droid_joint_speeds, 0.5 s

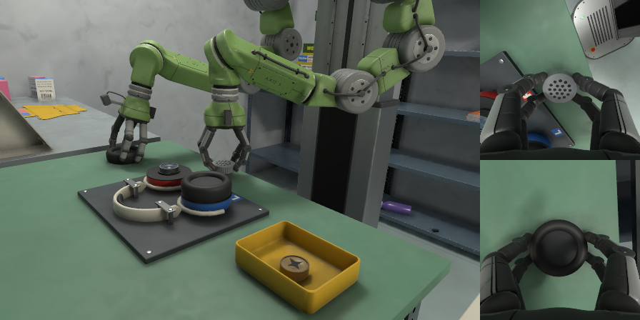R joints 7 -25 68 64 146 107 -124, 531 -250 871, 31 -4 -95, -11 -99 0, 78, tips 19 -49 147, 18 45 146, -18 46 146, -18 -50 146. L joints -31 -25 68 68 123 145 125, 398 6 882, 0 0 -100, -88 48 0, 36, tips 19 26 146, 18 -27 146, -18 -27 146, -18 26 146. Torso joints 720. Base. Camera 886 617 1152, -63 -71 -32, -76 66 3

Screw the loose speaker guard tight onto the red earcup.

[0.00, 0.03, 0.02, 0.10, -0.11, 0.21, -0.11, 0.50, 0.000, 0.000, 0.000, 0.000, 0.000, 0.000, 0.000, 0.000, 0.000, 0.000, 0.000, 0.000, 0.11, 0.36, 0.16, -0.40, -0.22, 0.27, 0.08, 0.83, 0.000, 0.000, 0.000, 0.000, 0.000, 0.000, 0.000, 0.000, 0.000, 0.000, 0.000, 0.000, 0.012, 0.000, 0.000, 0.000]
